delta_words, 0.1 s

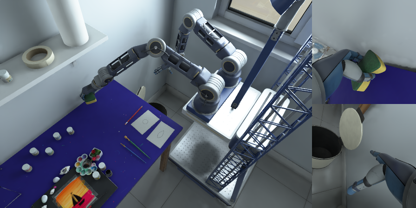R 110 1189 1176, 7 100 1, -99 7 -10, 81, tips 13 -11 103, 22 120 82, 4 129 86, -15 122 82. L -391 987 771, -16 99 4, 94 13 33, 37, tips 14 -15 105, 17 -64 105, 3 -65 105, -11 -65 103. Camera 1796, 2 81 59, 100 -3 0

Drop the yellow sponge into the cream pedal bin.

R right 2 up 1 away 10 tipaway 0t500500500i500502496m500501499r500500500 L up 24 near 1 tipaway 0 close 13t499496499i500505500m500503499r500506499
